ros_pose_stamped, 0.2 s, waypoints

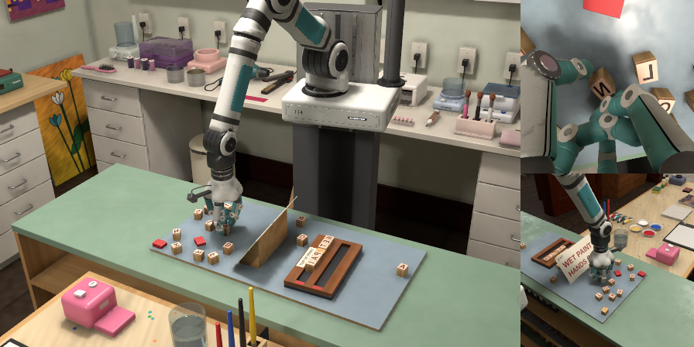R 526 -147 37, 0 0 -100, -100 -8 0, 30, tips 0 -37 146, -14 4 119, 9 13 147, -10 13 147, 20 7 92. Base. Camera 1795 496 927, -82 -34 -46, -37 93 -4
pose: {position: {x: 0.5262, y: -0.1470, z: 0.0371}, orientation: {x: -0.735, y: 0.678, z: -0.001, w: 0.001}}
gripper: {position: 0.0300}
thumb: {thumb_x: 0.0000, thumb_y: -0.0367, thumb_z: 0.1464}
index: {index_x: -0.0137, index_y: 0.0042, index_z: 0.1186}
middle: {middle_x: 0.0094, middle_y: 0.0126, middle_z: 0.1468}
ring: {ring_x: -0.0097, ring_y: 0.0135, ring_z: 0.1470}
little: {little_x: 0.0199, little_y: 0.0070, little_z: 0.0916}
base: {forward: 0.0000, left: 0.0000, turn_left: 0.000}

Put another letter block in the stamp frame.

pose: {position: {x: 0.5259, y: -0.1473, z: 0.0369}, orientation: {x: -0.735, y: 0.678, z: -0.002, w: 0.001}}
gripper: {position: 0.0272}
thumb: {thumb_x: 0.0000, thumb_y: -0.0347, thumb_z: 0.1484}
index: {index_x: -0.0167, index_y: 0.0053, index_z: 0.1148}
middle: {middle_x: 0.0074, middle_y: 0.0106, middle_z: 0.1468}
ring: {ring_x: -0.0077, ring_y: 0.0115, ring_z: 0.1470}
little: {little_x: 0.0196, little_y: 0.0066, little_z: 0.0930}
base: {forward: 0.0000, left: 0.0002, turn_left: 0.000}
